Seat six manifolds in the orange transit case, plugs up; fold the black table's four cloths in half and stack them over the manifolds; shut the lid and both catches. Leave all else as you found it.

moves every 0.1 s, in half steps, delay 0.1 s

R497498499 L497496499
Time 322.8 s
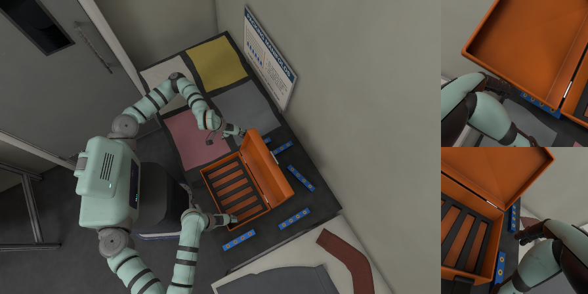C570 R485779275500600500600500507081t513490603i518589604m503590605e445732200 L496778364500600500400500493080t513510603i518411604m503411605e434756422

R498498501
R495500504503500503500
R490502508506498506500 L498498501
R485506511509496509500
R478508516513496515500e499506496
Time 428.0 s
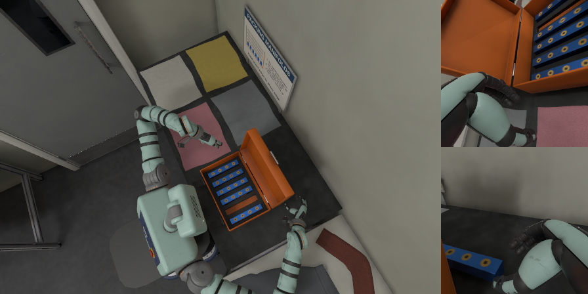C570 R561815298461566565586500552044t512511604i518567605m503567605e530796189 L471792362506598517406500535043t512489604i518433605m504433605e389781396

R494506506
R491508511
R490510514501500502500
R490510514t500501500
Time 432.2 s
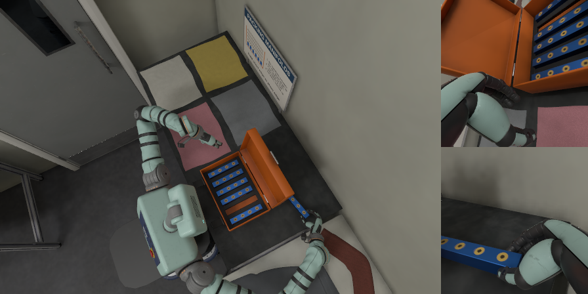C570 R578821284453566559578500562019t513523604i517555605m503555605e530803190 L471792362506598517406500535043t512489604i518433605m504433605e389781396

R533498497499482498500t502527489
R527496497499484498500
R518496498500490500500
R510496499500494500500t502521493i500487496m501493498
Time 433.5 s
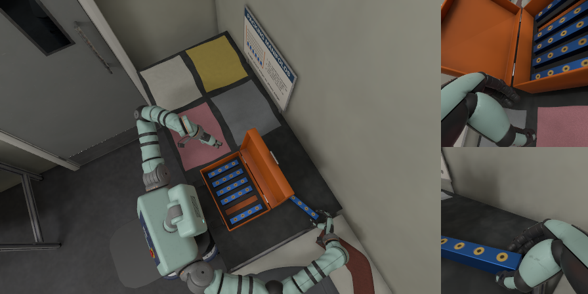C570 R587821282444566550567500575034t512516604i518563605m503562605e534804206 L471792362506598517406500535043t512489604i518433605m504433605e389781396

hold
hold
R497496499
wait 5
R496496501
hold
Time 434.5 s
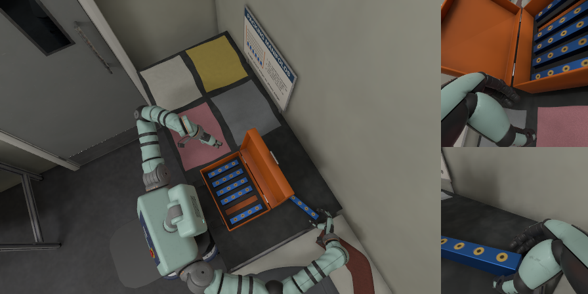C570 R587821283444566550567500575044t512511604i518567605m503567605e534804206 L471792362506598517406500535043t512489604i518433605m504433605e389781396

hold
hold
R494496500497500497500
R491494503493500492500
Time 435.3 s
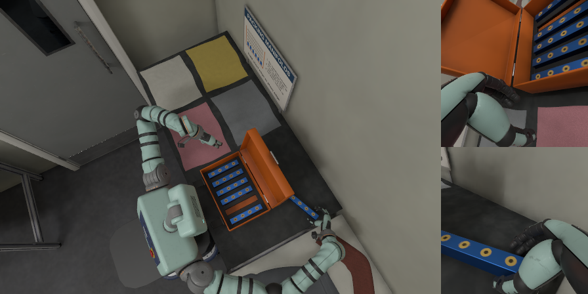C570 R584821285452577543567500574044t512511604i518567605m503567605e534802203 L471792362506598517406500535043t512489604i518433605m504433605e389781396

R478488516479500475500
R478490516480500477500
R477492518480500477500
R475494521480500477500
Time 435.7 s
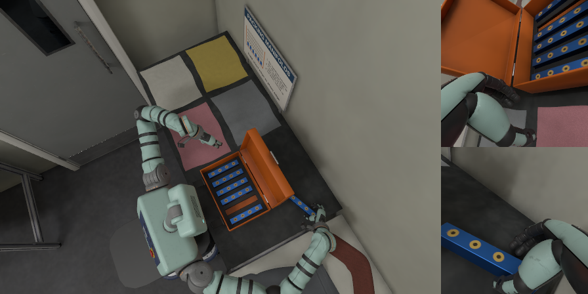C570 R581819288467590529567500574044t512511604i518567605m503567605e534797202 L471792362506598517406500535043t512489604i518433605m504433605e389781396

R473498520480500477500
R473500520480500479500t501502500i500499500
R478500516485498482500m501499500
R485502511489498487500t500501500m501500500
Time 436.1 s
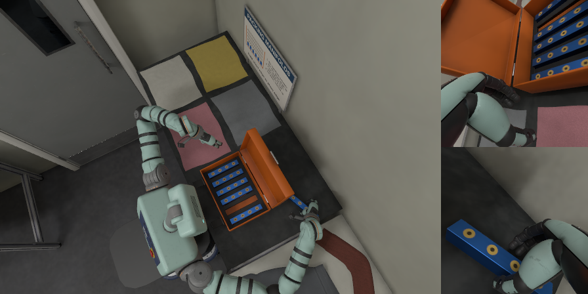C570 R576820293483597515567500574043t513512604i518567605m503567605e534793203 L471792362506598517406500535043t512489604i518433605m504433605e389781396

R491502505t500505500i500497500m500498500
R496502499497500499500t500501500i500499500m499500500
R497500499m500499500
hold
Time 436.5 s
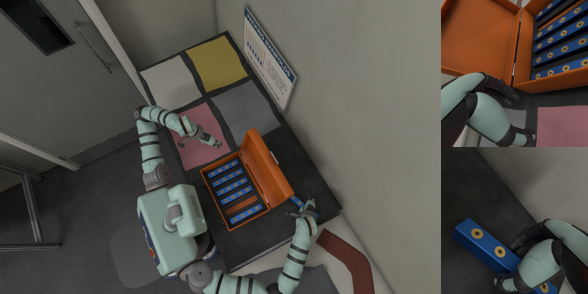C570 R575821294487599511566500575039t513514604i518565605m503566605e534792205 L471792362506598517406500535043t512489604i518433605m504433605e389781396

hold
Rt500502500i500497500m500497500
Rt500508500i500491500m500492500
Rt500511500i500488500m500488500
Rt500506500i500494500m500494500
Rt501507498i500495498m500497499
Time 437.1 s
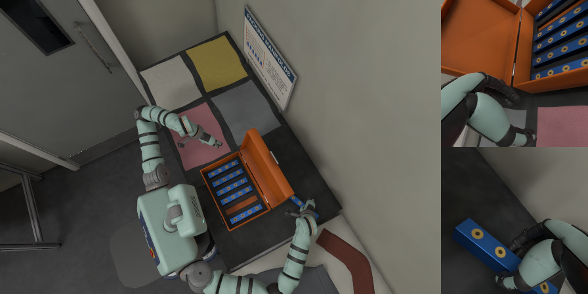C570 R575821294487599511566500575026t513519604i518558606m504559605e534792205 L471792362506598517406500535043t512489604i518433605m504433605e389781396

Rt501517495i499490496m500496498
Rt503526490i499483494m500492497
Rt503526490i499483494m500492497
Rt503527490i500482494m500491497
hold
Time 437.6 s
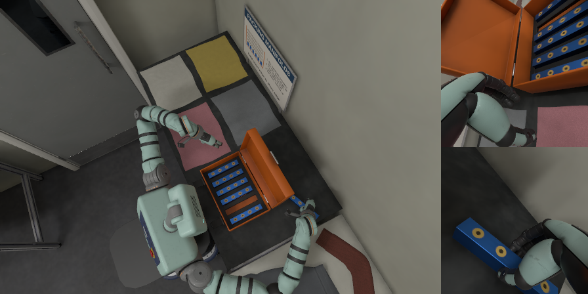C570 R575821294487599511566500575019t513523604i517555605m503556605e534792205 L471792362506598517406500535043t512489604i518433605m504433605e389781396

hold
hold
R497494499
R499490496
R498486494
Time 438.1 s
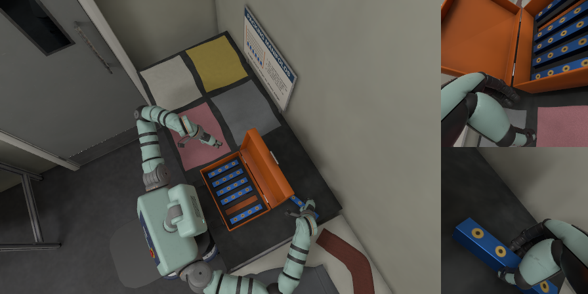C570 R575821294487599511566500575019t513523604i519555605m503556605e534792205 L471792362506598517406500535043t512489604i518433605m504433605e389781396

R499480492
R499476485500496500500
R501472477500494500500
R499470466500490500500
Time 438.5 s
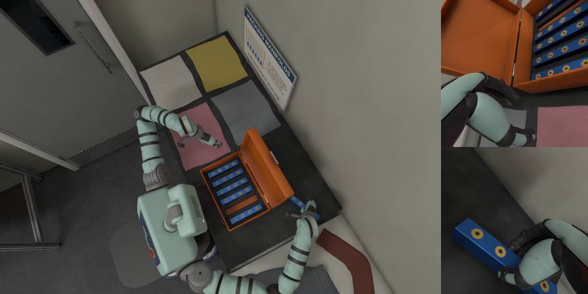C570 R575818292487598511565500576019t513523604i519555605m503556605e534790204 L471792362506598517406500535043t512489604i518433605m504433605e389781396

R499468458502484499500
R494470451500482500500
R485470450500480500500
R471470453500478500500
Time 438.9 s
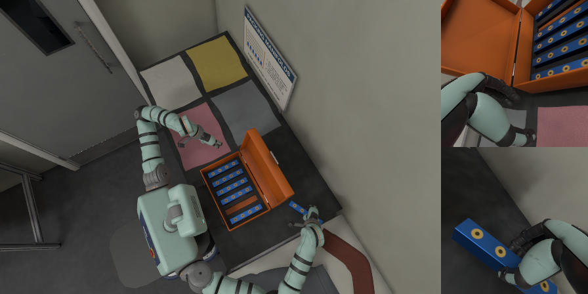C570 R575812283486599510557500582019t513523604i519555605m503556605e532789198 L471792362506598517406500535043t512489604i518433605m504433605e389781396

R460472456500478500500
R447472463499476503500
R438474466499476503500
R434474467500476500500
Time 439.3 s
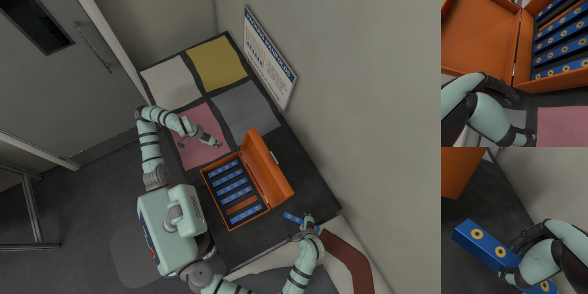C570 R566807274485599508542500591019t513523604i519555605m503556605e529787189 L471792362506598517406500535043t512489604i518433605m504433605e389781396

R432474468500476500500
R432474472499476503500
R434476478499478503500
R432480485499480503500
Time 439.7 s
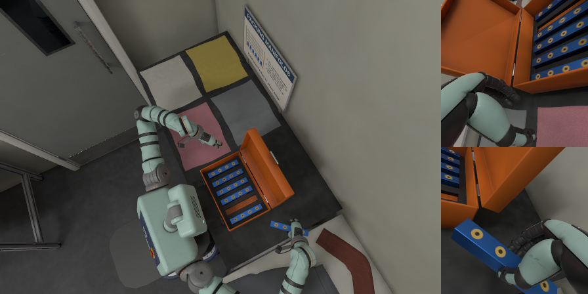C570 R552802267484599505525499597019t513523604i519555605m503556605e524784180 L471792362506598517406500535043t512489604i518433605m504433605e389781396

R429482490499482503500
R430482494501484502500
R430482498501484502500
R431484502499484503500
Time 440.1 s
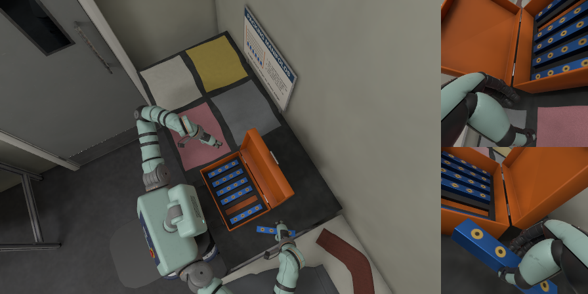C570 R537798265483599503512499599019t513523604i519555605m503556605e520781176 L471792362506598517406500535043t512489604i518433605m504433605e389781396

R432486506500484500500e499490503
R437488515500482500500t503525490e507490515
R441488524501480502500e520502529
R449492538501478502500e534508550
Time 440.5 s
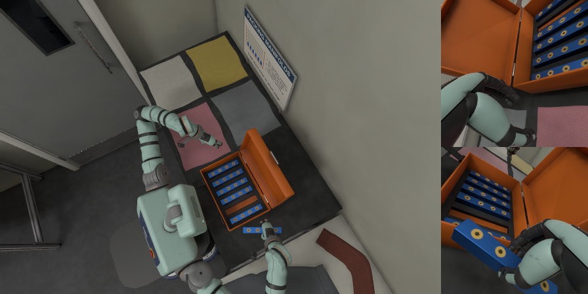C570 R523796266483599500499500600019t513523604i519555605m503556605e520779176 L471792362506598517406500535043t512489604i518433605m504433605e389781396

R458496550501476502500
R461496555500474500500
R464496556500474500500
R465500554500476500500
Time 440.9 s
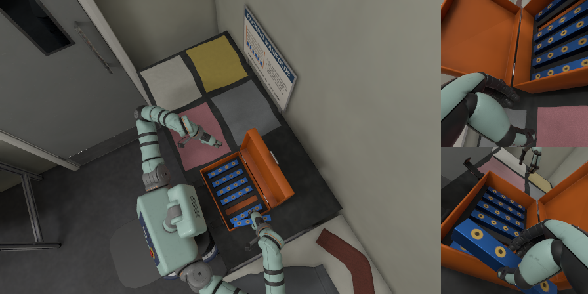C570 R513796277483599497481500598019t513523604i519555605m503556605e528780188 L471792362506598517406500535043t512489604i518433605m504433605e389781396

R468506551502476499500
R473514545503478501500
R477520539503480501500
R483524531500484500500
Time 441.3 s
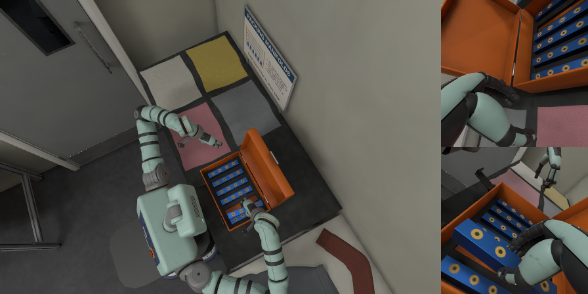C570 R507798288484598493463500593019t513523604i519555605m503556605e533783204 L471792362506598517406500535043t512489604i518433605m504433605e389781396

R487526523500490500500
R490528514502494499500
R494530508
R497528503
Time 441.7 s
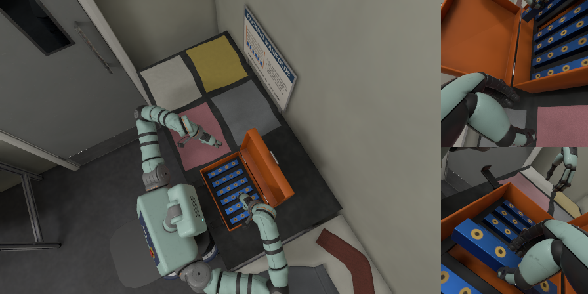C570 R504805294484598492455500589019t513523604i519555605m503556605e535788211 L471792362506598517406500535043t512489604i518433605m504433605e389781396

R498526501
R499520498
R499514498
R499508498
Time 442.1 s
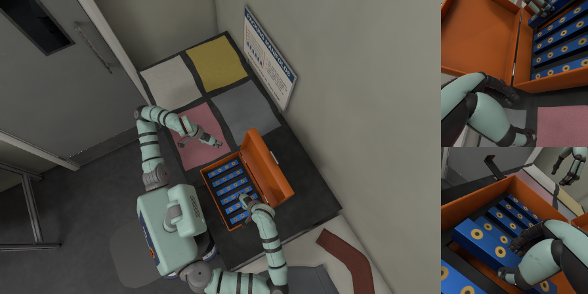C570 R504811295484598492455500589019t513523604i519555605m503556605e535792211 L471792362506598517406500535043t512489604i518433605m504433605e389781396

R499504498
hold
hold
R497496497
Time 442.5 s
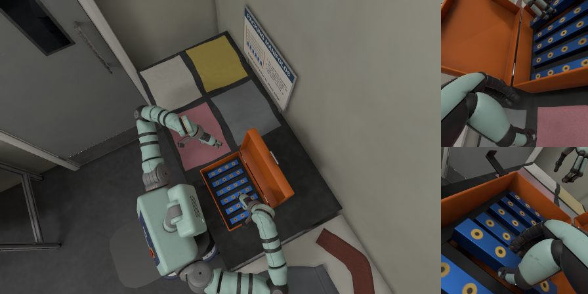C570 R504813295484598492455500589019t513523604i519555605m503556605e535793211 L471792362506598517406500535043t512489604i518433605m504433605e389781396

hold
hold
R499496498
R499498498500502500500t504526489i498482493m501491496
R497500499
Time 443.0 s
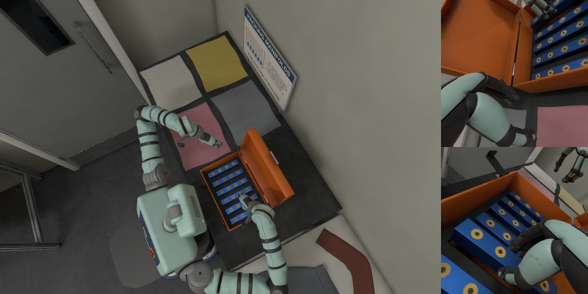C570 R504813295484598492455500589019t513523604i519555605m503556605e535793211 L471792362506598517406500535043t512489604i518433605m504433605e389781396

R497502497500502500500
R497504497500504500500
R497504499
R499504498
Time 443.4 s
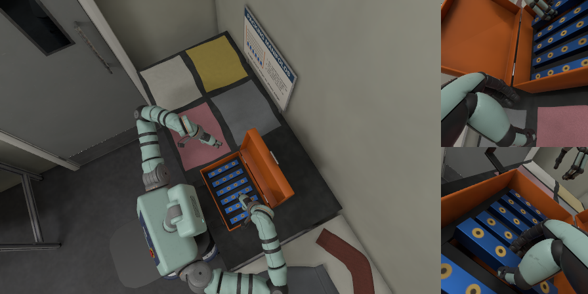C570 R504815295484598493457500590019t513523604i517555605m504555605e535794210 L471792362506598517406500535043t512489604i518433605m504433605e389781396

R499506498
R499506496
R497506497
R497508499
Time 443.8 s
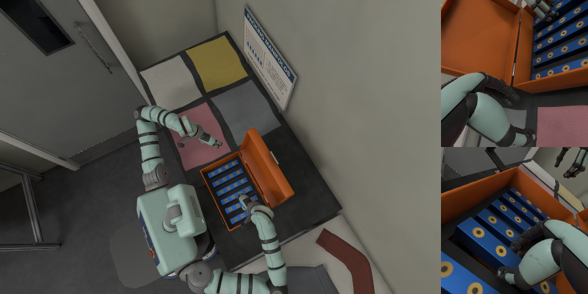C570 R504816295484598493457500590019t513524604i517555605m504555604e535795210 L470792362507598517406500535043t512489604i518433605m504433605e389781396

R499510498
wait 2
R499506498
R499502496
R499498496
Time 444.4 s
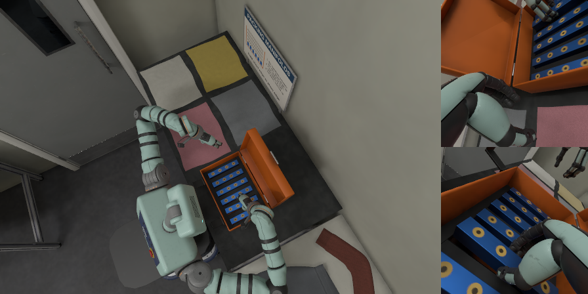C570 R504816295484598493457500590019t514523604i517555605m504555604e535795210 L470792362506598517406500535043t512489604i518433605m504433605e389781396

R499494498499498498500
R497492497500496500500
R497492497500496500500t502527489m500492497
hold
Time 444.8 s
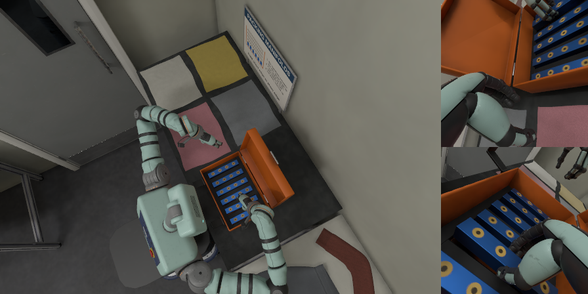C570 R504816295484598492456500590019t514523604i517555605m504555604e535795210 L471792362506598517406500535043t512489604i518433605m504433605e389781396

hold
hold
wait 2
R501496497
hold
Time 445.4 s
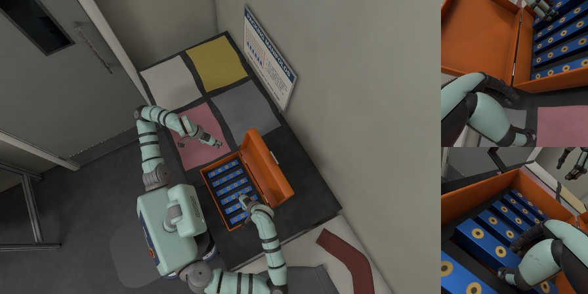C570 R504816295485598492455500589019t513523604i517555605m504555604e535794210 L471792362506598517406500535043t512489604i518433605m504433605e389781396

hold
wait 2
R497498499502498499500
hold
R497500497
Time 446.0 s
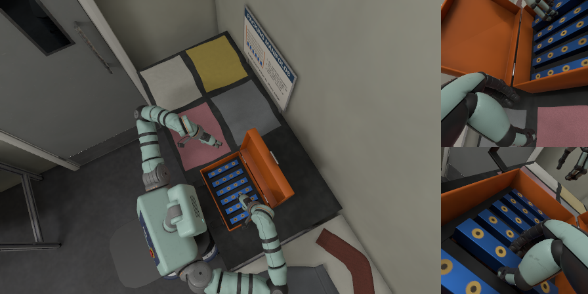C570 R504816295485599493454500589019t513523604i517555605m504555604e535795210 L471792362506598517406500535043t512489604i518433605m504433605e389781396

R497502497
R497502499
R499502498
R499502498
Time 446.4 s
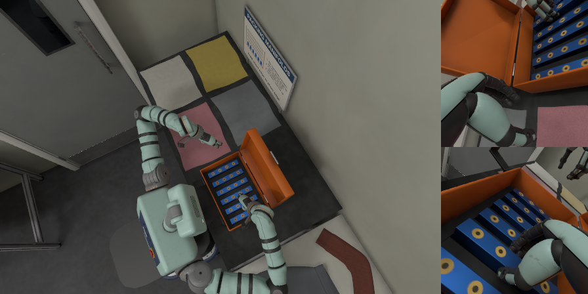C570 R504817295485599493454500589019t513523604i517555605m504555604e535795210 L471792362506598517406500535043t512489604i518433605m504433605e389781396

R499502498
R497500499
hold
hold
R499498498t501521493i500486496m500494498
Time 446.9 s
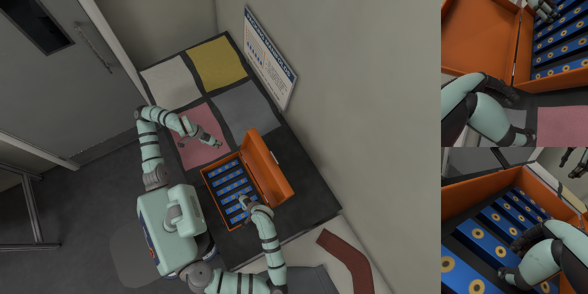C570 R504818295485599493454500589019t513523604i517555605m504555604e535796210 L471792362506598517406500535043t512489604i518433605m504433605e389781396

Rt500507498i500495499m500498499
Rt500499500i500501500m500501500
Rt500499500m500501500
Rt500499500i500502500m500502501
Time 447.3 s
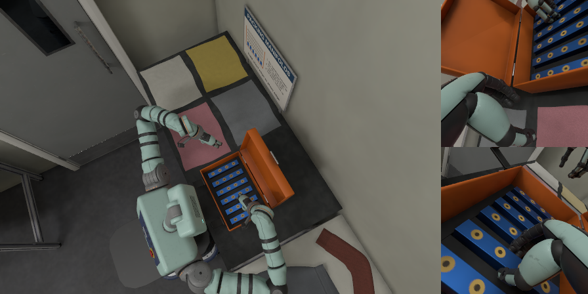C570 R504818295485599493454500589021t513521604i517555605m504556604e535796210 L470792362506598517406500535043t512489604i518433605m504433605e389781396

Rt500499500i500502500m500503501
Rt500498500i500503500m500505501
Rm500505500
Ri500501500m500506501
Rm500505501
R497496499m500505501
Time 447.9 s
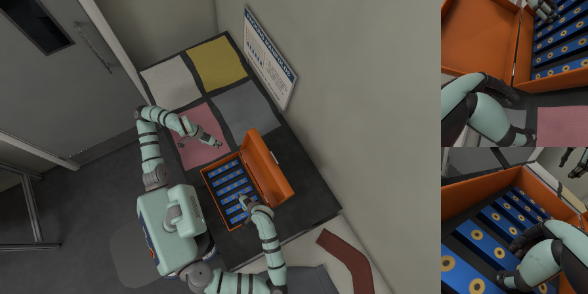C570 R504818295485599493454500589027t512519604i517559605m504558604e535796210 L471792362506598517406500535043t512489604i518433605m504433605e389781396

R497494499m500506501
R497492499
R497488499
R497482499m500504501
R497476499t501499500i500501500m500500501
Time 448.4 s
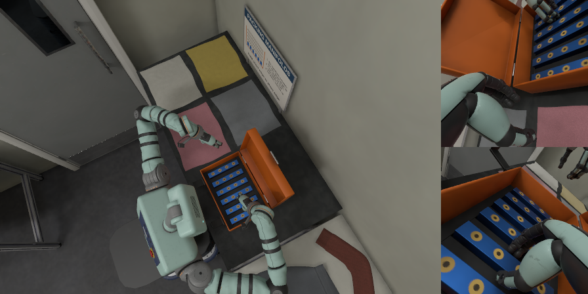C570 R504817295485599493454500589030t512519604i517559605m504563605e535795210 L471792362506598517406500535043t512489604i518433605m504433605e389781396

R499470496499504498500t500498500i500502500m500499500
R498464494501508497500t500498500i500503500
R498456494503512495500t500497500i500504500m500501499
R499452492502518493500t500497500m500502500
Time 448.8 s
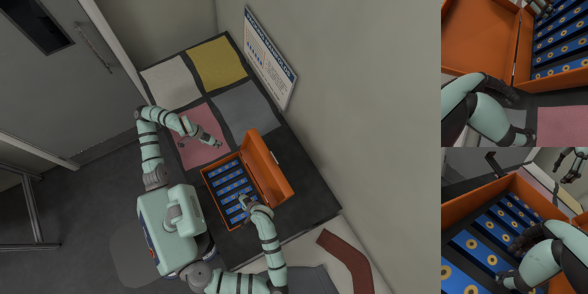C570 R504811295486599493457500590032t513517604i517561605m504563605e535791210 L471792362506598517406500535043t512489604i518433605m504433605e389781396

R499450490502522493500t500497500i500503500
R498450488502524493500t500497500i500503500m500502500
R498454488501526491500t500497500m500502500
R498460488501528491500t500497500i500503500m500503500
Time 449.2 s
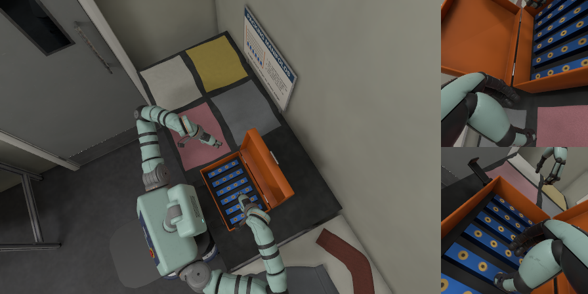C570 R504801293490599496472501596038t512514604i517565605m504565605e534782207 L470792362506598517406500535043t512489604i518433605m504433605e389781396

R498462488502530493500
R500462487502532493500t500497500i500503500m500503500
R499464485502530493500
R500466487500528494500t500497500i500502500m500503500
